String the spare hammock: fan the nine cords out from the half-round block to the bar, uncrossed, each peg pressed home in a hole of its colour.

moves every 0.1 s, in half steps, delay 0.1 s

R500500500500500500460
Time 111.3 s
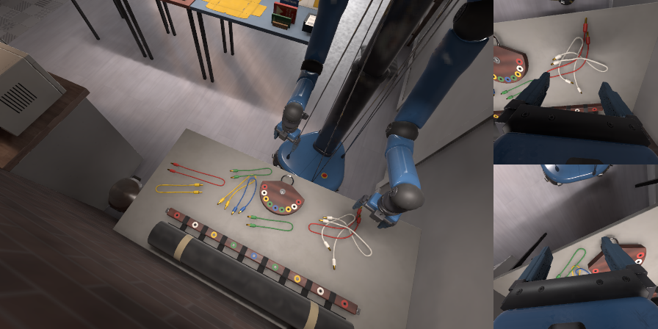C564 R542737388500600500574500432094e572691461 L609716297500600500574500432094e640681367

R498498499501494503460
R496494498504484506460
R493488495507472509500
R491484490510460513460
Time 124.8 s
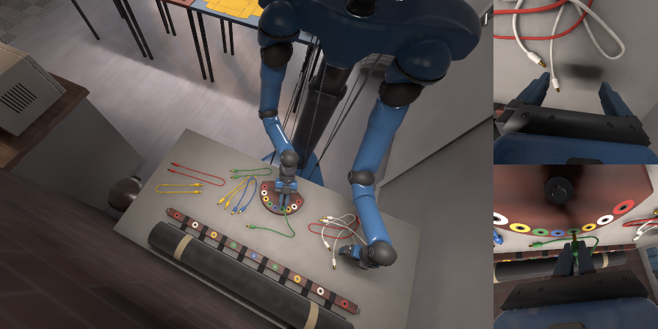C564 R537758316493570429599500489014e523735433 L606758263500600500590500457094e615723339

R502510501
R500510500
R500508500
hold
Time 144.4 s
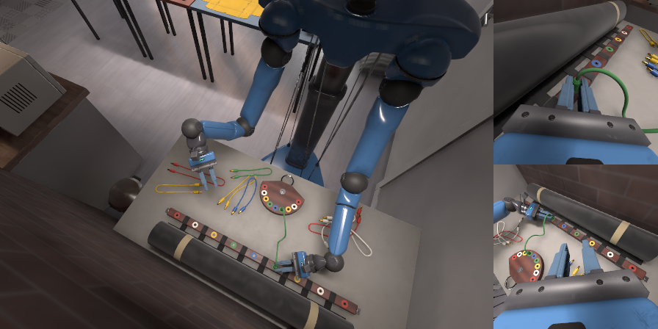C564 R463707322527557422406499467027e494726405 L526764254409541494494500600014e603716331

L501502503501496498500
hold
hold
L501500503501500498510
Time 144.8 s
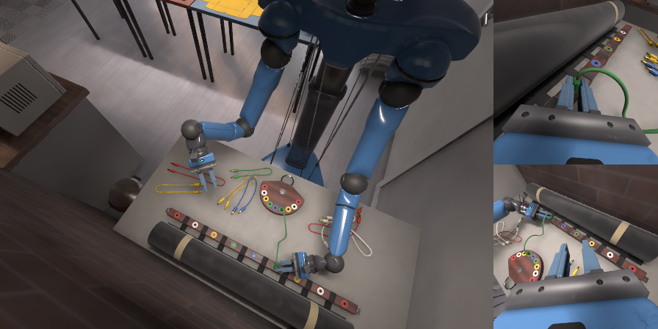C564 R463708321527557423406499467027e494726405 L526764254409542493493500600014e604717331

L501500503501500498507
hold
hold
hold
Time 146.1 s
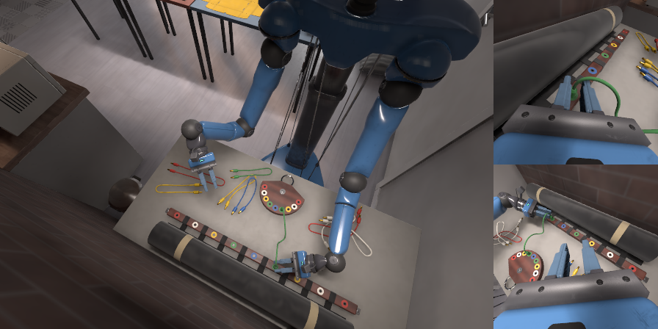C564 R463708321527557423406499467027e494726405 L525757255410542494493500600021e604718333

L498496499
hold
hold
hold
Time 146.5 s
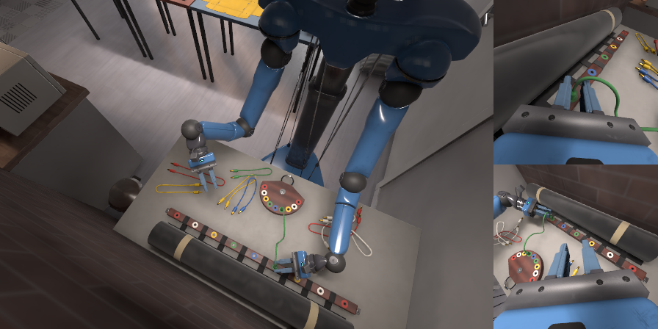C564 R463708321527557423406499467027e494726405 L524756255410542494493500600021e603718333

hold
hold
L500500500500500500479
hold
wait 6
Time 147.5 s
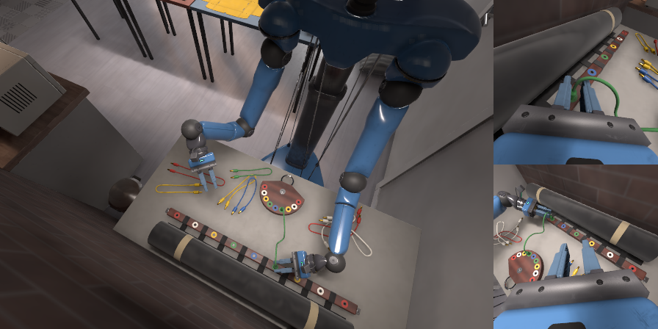C564 R463708321527557423406499467027e494726405 L524756255410542494493500600021e603718333

hold
hold
hold
hold
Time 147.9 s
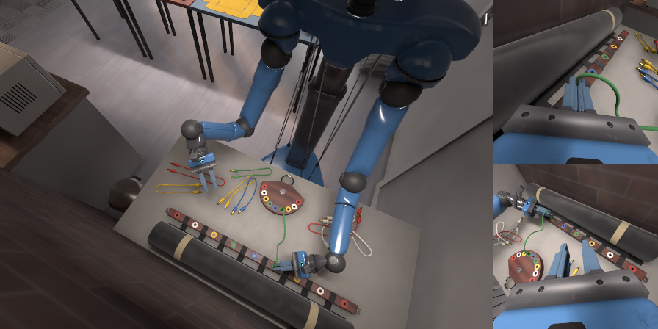C564 R463708321527557423406499467027e494726405 L524756254410542493493500600005e603718333

hold
hold
hold
hold
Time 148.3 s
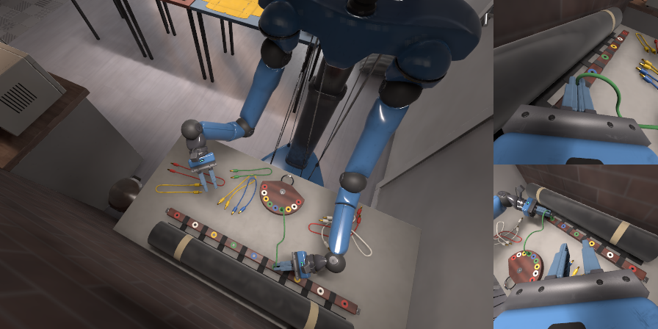C564 R463708321527557423406499467027e494726405 L524756254410542493493500600005e604718333

L501508503
L501516503
L501524503
L501530503
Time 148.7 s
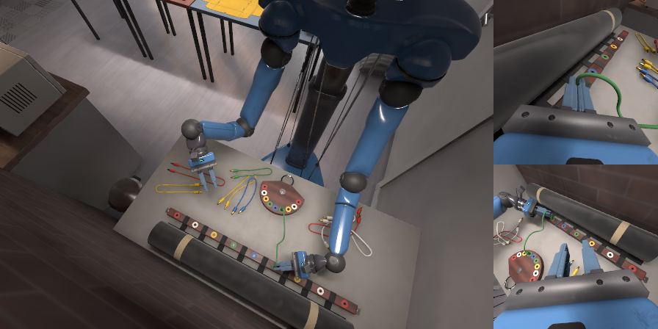C564 R463708321527557423406499467027e494726405 L524757254409541493493501600005e603717332

L501532503
L501536503
hold
L501534503
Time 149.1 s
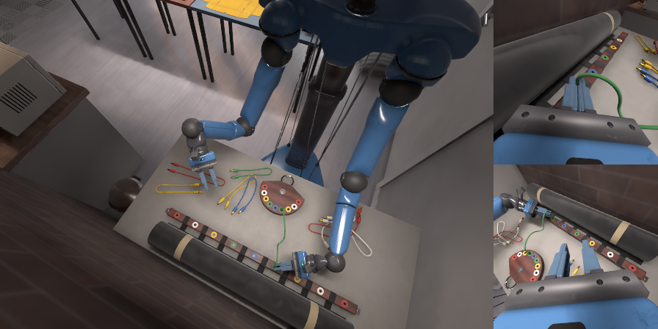C564 R463707322527557422406499467027e494726405 L524757254408539493493501600005e603716331

L499522502
L499512502
L499510502
hold
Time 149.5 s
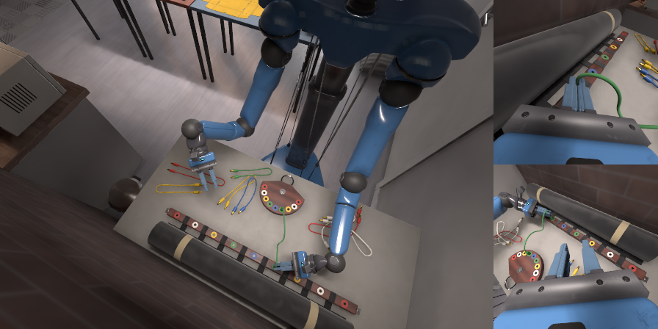C564 R463708321527557423406499467027e494726405 L524757254409541493493501600005e603717332

hold
L501512503
hold
hold
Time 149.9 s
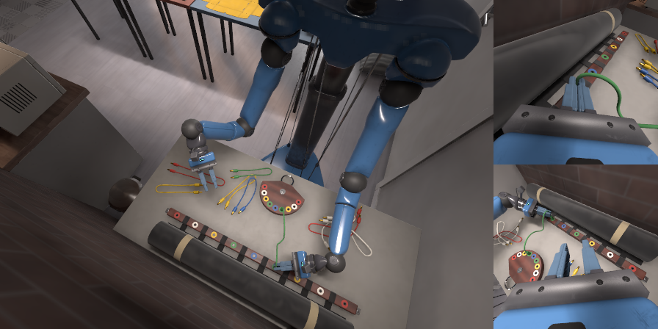C564 R463708321527557423406499467027e494726405 L524756254409541493493501600005e603717332

hold
hold
hold
hold
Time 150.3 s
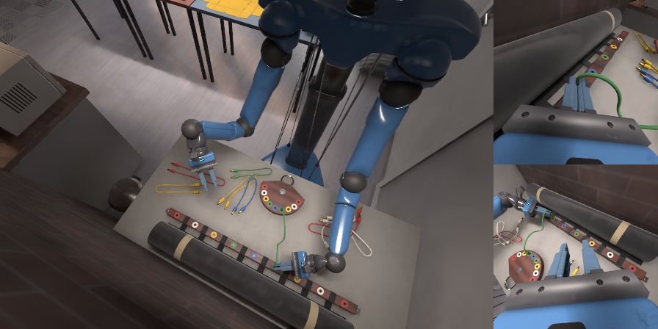C564 R463708321527557423406499467027e494726405 L524756254409541493493501600005e603717332

hold
hold
hold
hold
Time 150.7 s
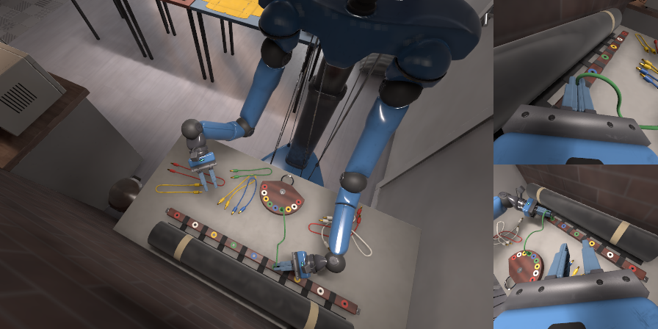C564 R463708321527557423406499467027e494726405 L524756254409541493493501600005e603717332

hold
hold
L501512503501500498522
hold
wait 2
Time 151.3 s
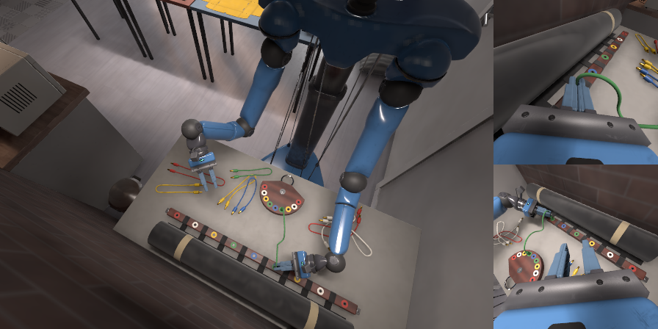C564 R463708321527557423406499467027e494726405 L525757254409541493493501600009e604717332

hold
hold
L504496500
R504506502501496509500 L523488501
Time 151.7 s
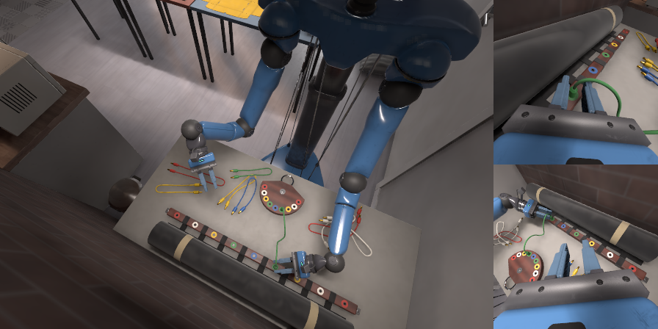C564 R463708321527557423406499467027e494726405 L525758255409542493493500600027e604718332

R509516499502490520500 L549480504
R518526499506482531500 L576470506
R524536500509476541500 L595462508
R527544498508470547500 L606454513501490503500
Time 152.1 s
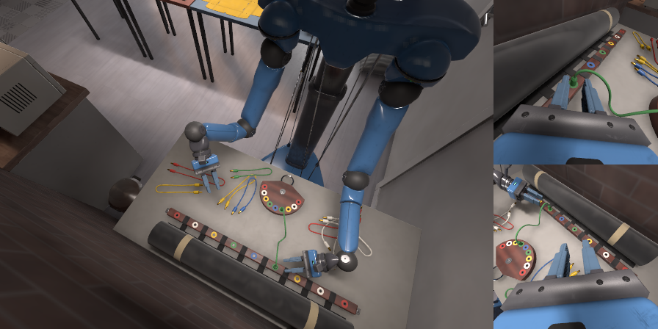C564 R465712321524564427411484457027e495727405 L537753255410542493493500600027e608721336

R531550498510466548500 L611446521501480507500
R533552499510466548500 L612440529501478507500
R531552498511464546500 L610436532501478507500
R531554498513462545500 L608436531499478506500
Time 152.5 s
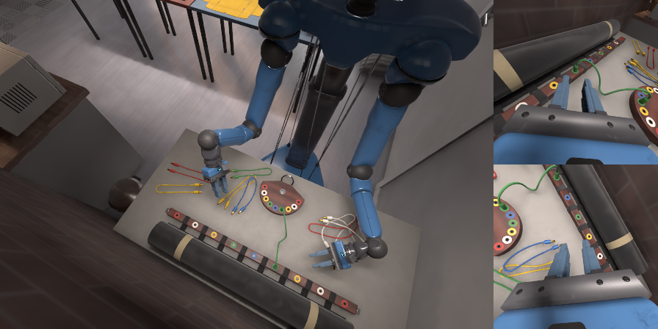C564 R472724320515576437436459435027e502729405 L562741260410539481479499598027e618728349

R532554496513462545500 L608436531500480504500
R532556496513460545500 L608436531501480503500
R531554498514458543500 L608436533499480502500
R530550500515458541500 L609436534499480502500
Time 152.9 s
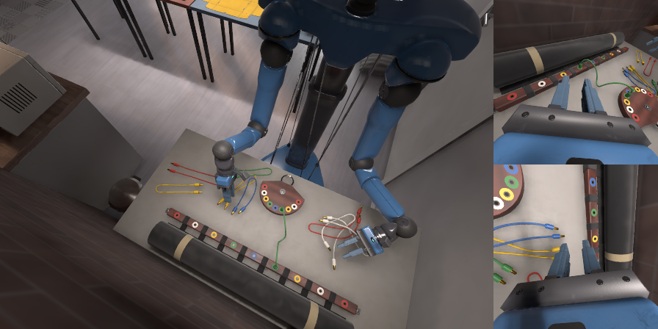C564 R479736319504586449475451416027e509731406 L586727267413537466463499593027e624732361

R529548499514458539500 L609436534500480500500
R528548497516458539500 L609436534501478498500
R526548496516458539500 L610438532502478496500
R525546498516456538500 L612438533502476496500
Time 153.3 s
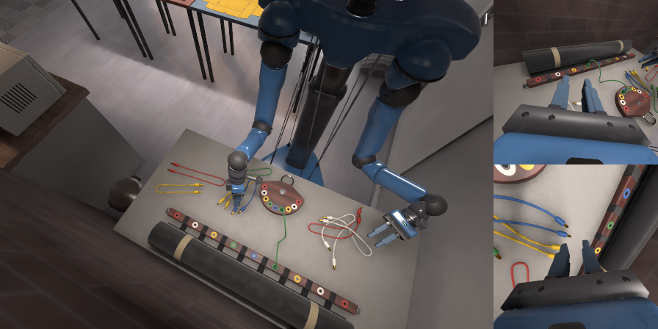C564 R485747319492591459517461410027e515732408 L610713275421537452448499585027e629733365

R524544500519456537500 L608438531502474496500
R520540498519456537500 L593448527502474494500
R516538498518458534500 L572460520503478493500
R511534500516464529500 L540478508502486496500
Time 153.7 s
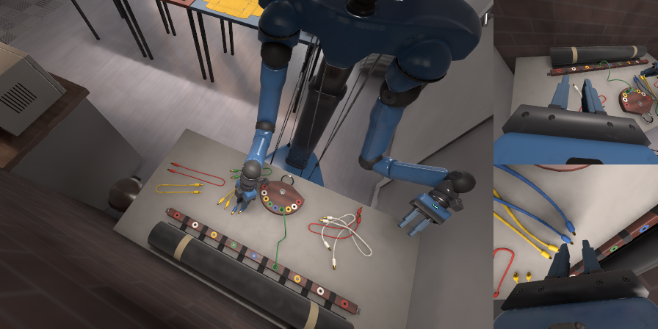C564 R490756318478592467555483418027e519733410 L632701282433541439433500574027e636732364

R508528501514472523500 L513492501
R504522500509482515500
R503518499504490506500
R501510498 L500498500
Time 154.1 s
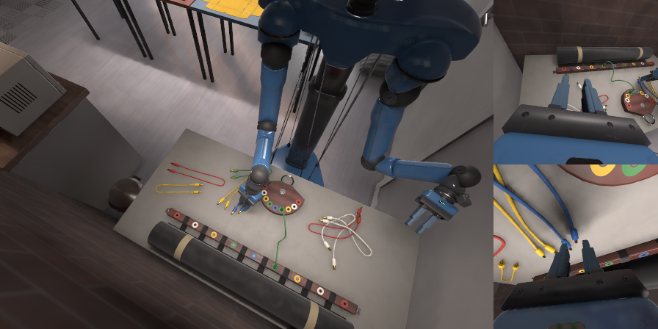C564 R492762318470591470571500429027e521733411 L635699282436542436430500571027e638731363

R500506500
hold
hold
L500500500
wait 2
R500516500499504502500
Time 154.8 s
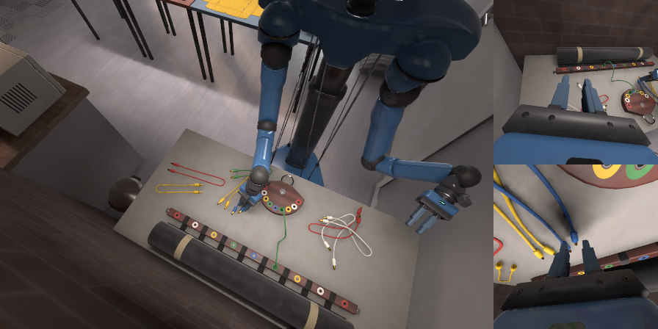C564 R492764318471591470571500430027e521733412 L635699282436542436430500571027e638731363

R497534501499506502500
R497536501500504500500
R500530500
R500520500
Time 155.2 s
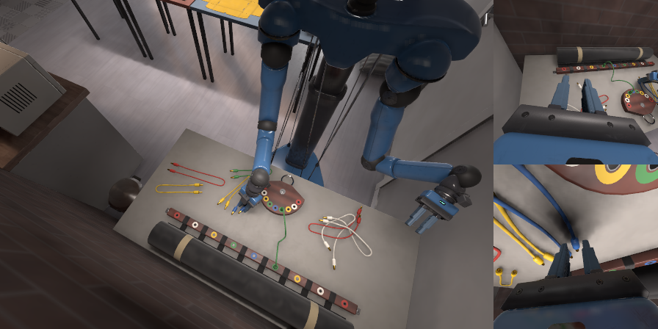C564 R491769318469591471569500428027e521734413 L635699282436542436430500571027e638731363

R499512502
hold
hold
hold
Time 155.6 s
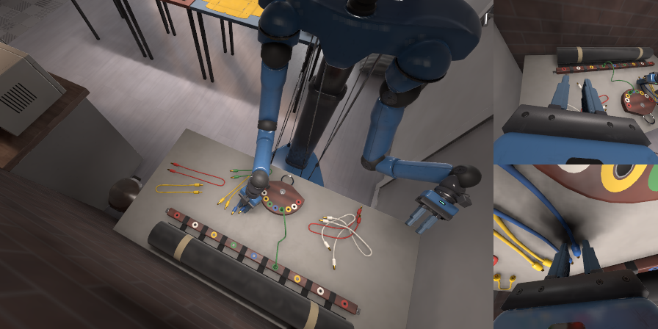C564 R491773318469591471569500428027e521734413 L635699282436542436430500571027e638731363

hold
R500500500500500500473
hold
hold
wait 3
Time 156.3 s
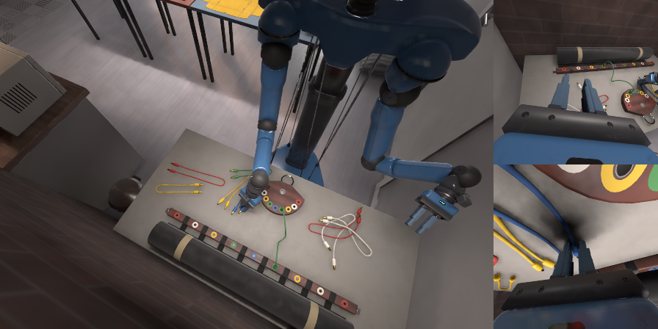C564 R491773318469591471569500428015e522734413 L635699282436542436430500571027e638731363

hold
hold
R498476488493500501500
R496452474488498503500
R493426460484490511500
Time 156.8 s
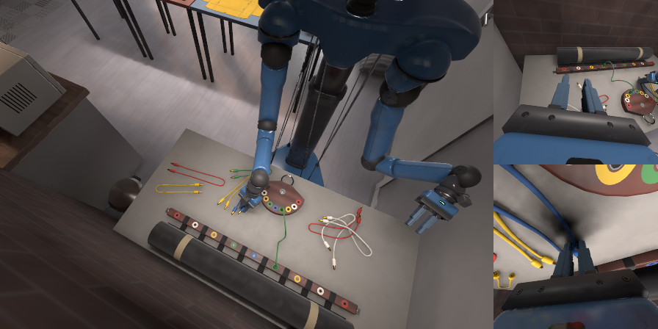C564 R491769317469589468569498428014e521734413 L635699282436542436430500571027e638731363

R490408452481482518500
R489394445480476526500
R490386443480472531500
R492382442483470534500
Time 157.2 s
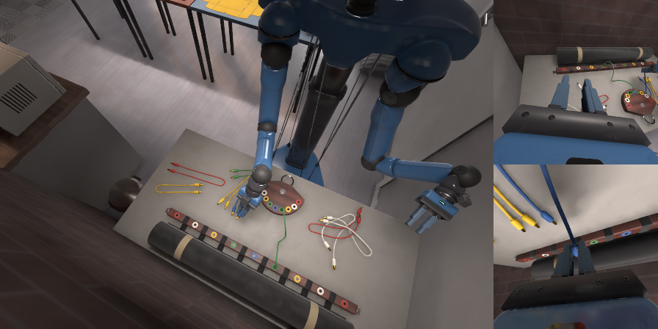C564 R489748306462578451580501439014e521733409 L635699282436542436430500571027e638731363

R492380442484472537500
R493378445486472542500
R497380446491472546500
R501384448494472550500
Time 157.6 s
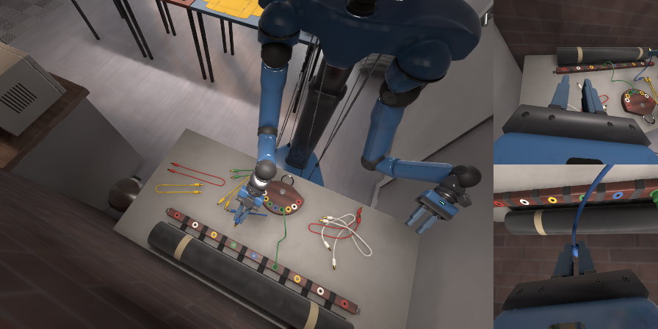C564 R487721293454559434588521457014e521730400 L635699282436542436430500571027e638731363

R503390453497472553500
R506402457502474555500
R507416459507478555500
R507432464511480555500
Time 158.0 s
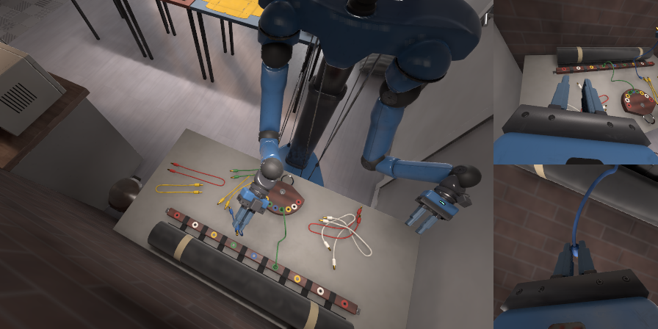C564 R488698283449539424579556475014e522726391 L635699282436542436430500571027e638731363

R510446467515482556500
R513462471517484555500
R512476472521484553500
R511488474524486552500
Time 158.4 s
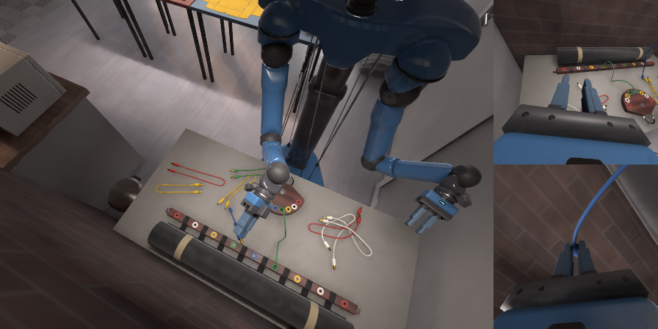C564 R490688275445527421551586493014e523723385 L635699282436542436430500571027e638731363

R513500475525486552500
R514512478528486551500
R513522480531488550500
R515534480531488550500
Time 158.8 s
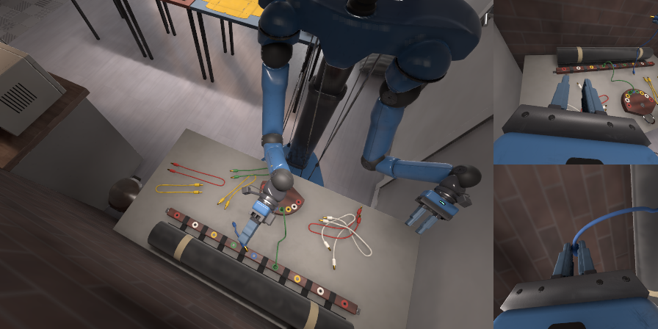C564 R493689270444521420514598516014e525722383 L635699282436542436430500571027e638731363

R515544480533488549500
R513552484534488547500
R514558487535488546500
R514568487537486546500
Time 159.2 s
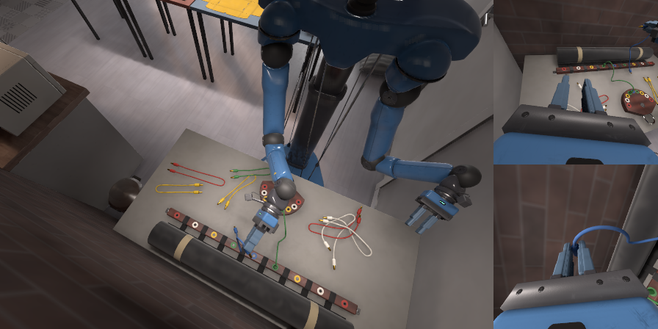C564 R496699266444521420476588540014e526723384 L635699282436542436430500571027e638731363

R516574487537486544500
R515582491538486543500
R514590493541484542500
R513596495541484542500
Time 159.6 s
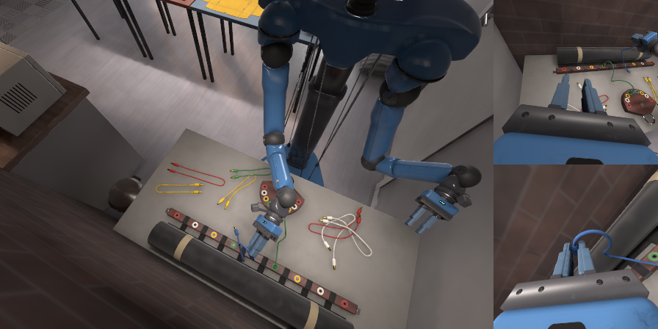C564 R500717263444525421444559558014e527724386 L635699282436542436430500571027e638731363

R513600499540484539500
R514606504542482538500
R513608506541482535500
R508598508535486526500
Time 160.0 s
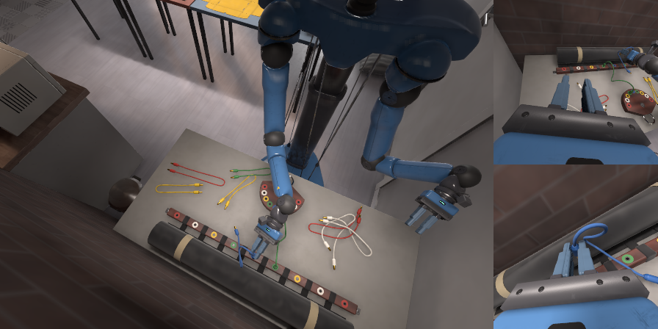C564 R503740263446534423424519562014e528725388 L635699282436542436430500571027e638731363

R505578509526492516500
R503552508517496505500
R499532506509498499500
R498516504504500500500
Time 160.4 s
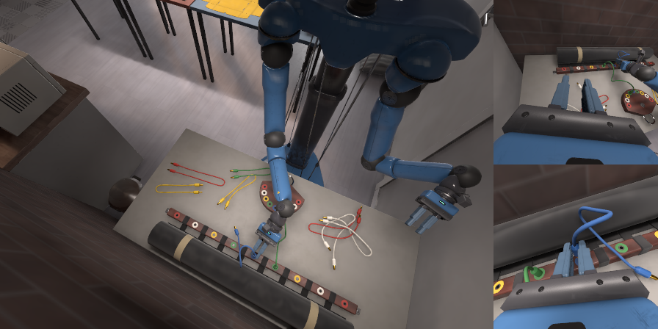C564 R504755265446541426419501559014e528725387 L635699282436542436430500571027e638731363

R499506502
hold
R500500500
hold
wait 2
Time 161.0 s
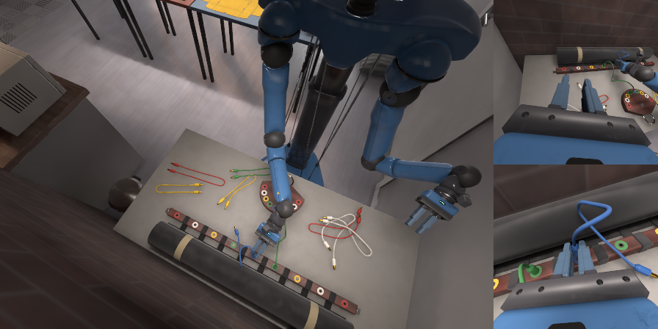C564 R503757265446542427419500559014e528724387 L635699282436542436430500571027e638731363

R500502500
R500508500
R499510502
R499510502
R500510500
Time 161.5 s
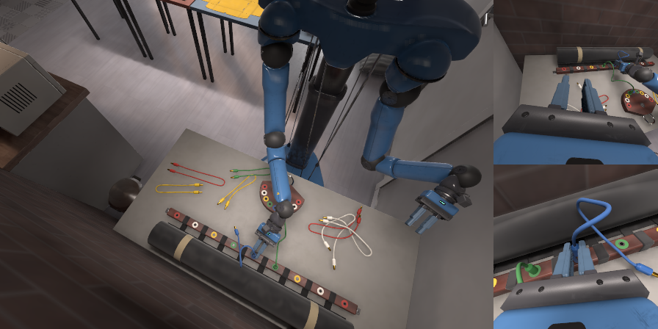C564 R503758265446542427419500559014e528724387 L635699282436542436430500571027e638731363

R500508500
R502504501501500498500
hold
hold
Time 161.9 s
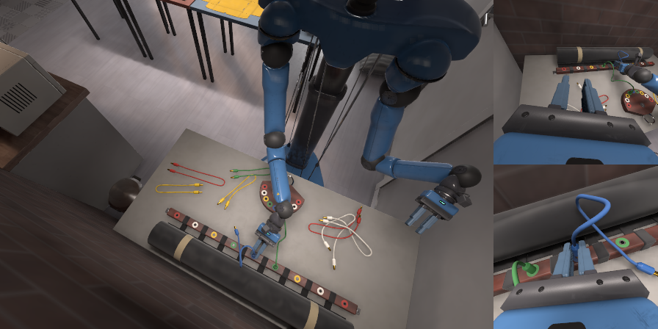C564 R503759265446542427419500559014e528724387 L635699282436542436430500571027e638731363

hold
hold
hold
hold
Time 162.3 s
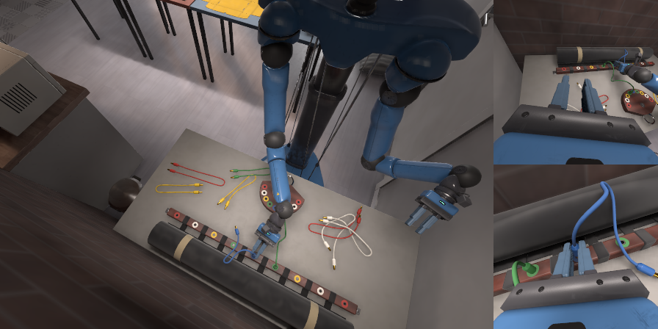C564 R503759265446542427419500559014e528724387 L635699282436542436430500571027e638731363

hold
hold
R502504501501498498500
R502512501501490498500
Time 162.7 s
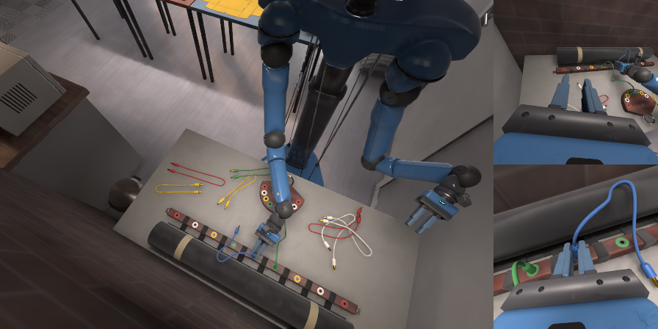C564 R503759265446542427419500559014e528724387 L635699282436542436430500571027e638731363

R502524501501486498500
R502532501503506499500
R500534500505524498500
R502534501506504496500
